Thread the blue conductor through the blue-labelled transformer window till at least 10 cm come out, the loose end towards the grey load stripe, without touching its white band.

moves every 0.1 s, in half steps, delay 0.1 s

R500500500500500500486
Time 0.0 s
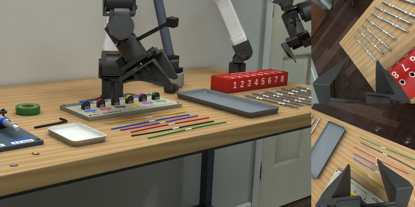C513 R514555564561579487475504403075 L634557680522579443413543526075

R497498504495488513500
R493492508489470532475
R488496508484456545500
R489508510484450550492
R489524514486446551500
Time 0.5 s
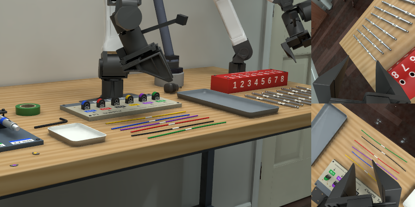C513 R512555565541591492500491400040 L634557680522579443413543526075

R487534515486444551500
R487540510486444549500
R489544510487444548500
R491546504489450543500
R492548502492458535500
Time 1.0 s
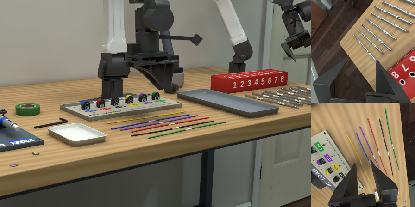C513 R510565568504600491549490413040 L634557680522579443413543526075

R493538499494470525500
R496524502498482514500
R498512501499492507500
R499506503
R499504503
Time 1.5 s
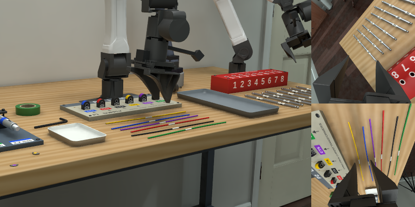C513 R509570567494599488561494421040 L634557680522579443413543526075

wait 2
R509522496502502499477
R518540491504504498500
R515548489504506498500
R506542490502506499500
R503532496
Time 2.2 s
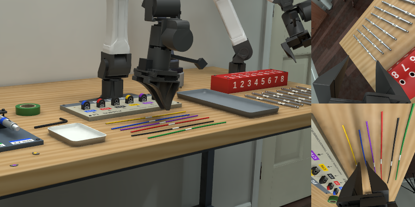C513 R511577566495599489559495419017 L634557680522579443413543526075

R502522499
R501516502
R501514502
hold
R502510504502500499483
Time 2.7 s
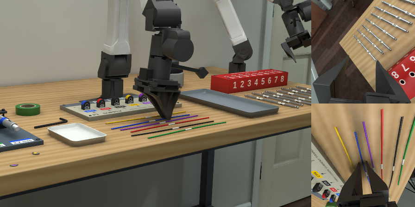C513 R512581565495599489558494419017 L634557680522579443413543526075

hold
hold
hold
R499506503
R500486500
R502462499499502498500
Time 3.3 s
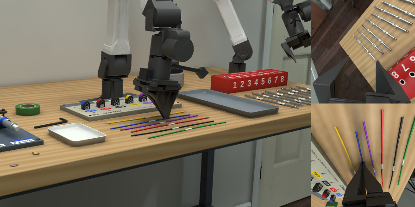C513 R512580565495599490558495419002 L634557680522579443413543526075

R504446498
R505444496
R505460496
R504478498
hold
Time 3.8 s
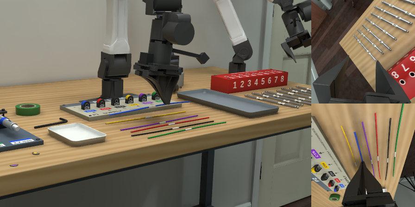C513 R512571565495599489558494419002 L634557680522579443413543526075

R502494499
hold
hold
R494486496502472513500
R486476493506446526500
R473474484506434532500
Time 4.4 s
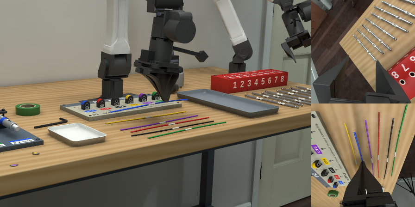C513 R511568564489599489571500429002 L634557680522579443413543526075

R460480481507432534500
R449488476507432534500
R444494471506432535500
R439498469505430533500
R433500470506432532500
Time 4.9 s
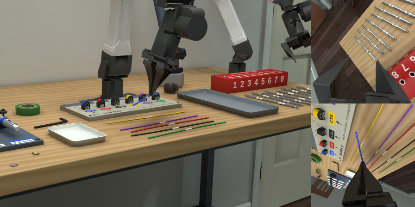C513 R498565558469593481594527480002 L634557680522579443413543526075

R428506470507434534500
R430510473506434535500
R435512480506432535500
R444514485505436533500
R454520491504448527500
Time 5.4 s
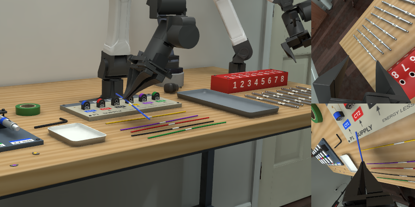C513 R483568552459584465578552534002 L634557680522579443413543526075

R462524500502462519500
R475518503501478511500
R486508502498490505500
R496502500
hold
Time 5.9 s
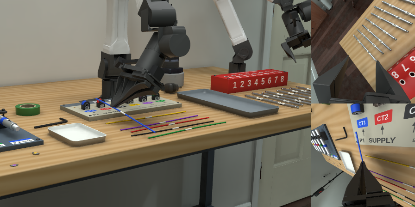C513 R478572553459581458565558548002 L634557680522579443413543526075

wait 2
R497498499
R496500500
R493504503496498502500
R486508509494498501500
R484510512493496499500
R484510512493496499500
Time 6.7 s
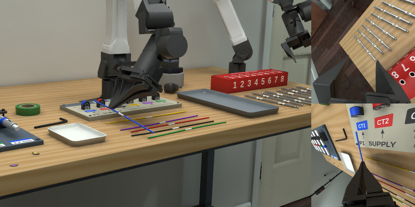C513 R476574554460580455565559548002 L634557680522579443413543526075

R485512511493496499500
R487512510493498499500
R490508507
hold
R498500501498500501500
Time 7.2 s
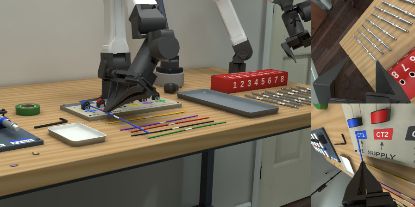C513 R473576556461578452564561547002 L634557680522579443413543526075

hold
R496498500498500501500
R497498499
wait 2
R496498502
R495500504
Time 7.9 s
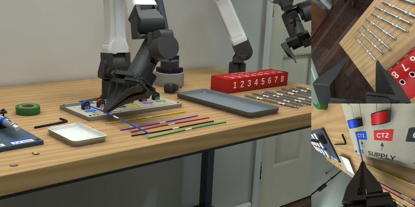C513 R473576556461578451564561547002 L634557680522579443413543526075

R493500508500500500500
R490500511
R490500511
R492500511
R494500507
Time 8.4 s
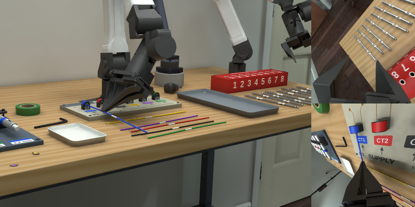C513 R471576559461578452564561547002 L634557680522579443413543526075

hold
R499500503
hold
hold
R489500514
R480500527
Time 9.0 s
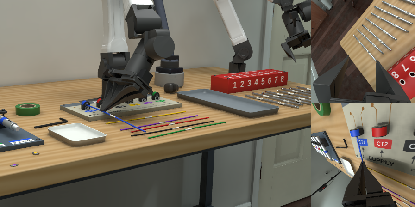C513 R470576560461578451564561547002 L634557680522579443413543526075

R473500537
R471502538
R473502537
R475502532
R485502520
